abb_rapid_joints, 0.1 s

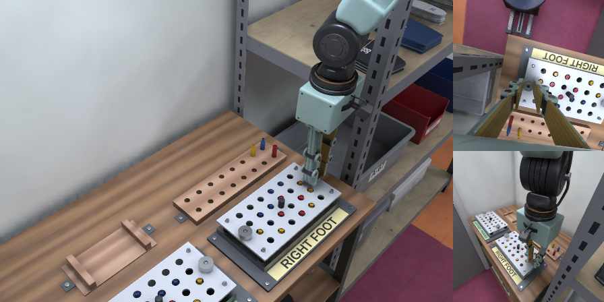R joints -29 46 109 0 25 12, 675 358 934, 0 0 -100, -30 95 0, 27. Torso joints 238. Base. Camera 153 950 1688, 61 -41 -68, -54 -84 1
MoveAbsJ [-29.1,46.4,109.1,-0.5,24.5,12.1], vmax, fine, tool0;
g_MoveTo 26.8;
Set_torso [238.5];
Set_base [0.0,0.0,0.0];

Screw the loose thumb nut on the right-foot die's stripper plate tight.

MoveAbsJ [-29.1,46.3,109.2,-0.4,24.6,32.9], vmax, fine, tool0;
g_MoveTo 23.3;
Set_base [-0.1,0.0,0.0];
